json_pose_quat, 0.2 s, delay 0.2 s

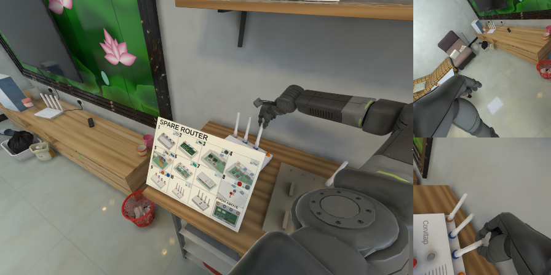R 376 -649 181, 3 -1 -100, 80 -60 4, 0, tips 9 38 124, 23 55 126, 6 45 70, -10 42 62, -22 40 57. L 296 417 426, 0 0 -100, -98 -17 0, 96, tips 15 12 123, 21 -106 124, 4 -106 125, -13 -107 122, -28 -104 102. Base. Head -39 40. Camera 66 -55 639, 58 -48 -66, -63 -77 1
{"right": {"position": [0.376, -0.649, 0.181], "rotation": [0.013, 0.896, 0.445, 0.013], "gripper": 0.000, "thumb": [0.009, 0.038, 0.124], "index": [0.023, 0.055, 0.126], "middle": [0.006, 0.045, 0.070], "ring": [-0.010, 0.042, 0.062], "little": [-0.022, 0.040, 0.057]}, "left": {"position": [0.296, 0.417, 0.426], "rotation": [0.000, -0.766, 0.643, -0.002], "gripper": 0.096, "thumb": [0.015, 0.012, 0.123], "index": [0.021, -0.106, 0.124], "middle": [0.004, -0.106, 0.125], "ring": [-0.013, -0.107, 0.122], "little": [-0.028, -0.104, 0.102]}, "base": [0.000, 0.000, 0.000], "head": [-0.686, 0.700]}

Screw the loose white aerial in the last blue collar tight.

{"right": {"position": [0.375, -0.649, 0.180], "rotation": [0.013, 0.896, 0.444, 0.012], "thumb": [0.020, 0.049, 0.120], "index": [0.019, 0.045, 0.121], "little": [-0.021, 0.040, 0.056]}}
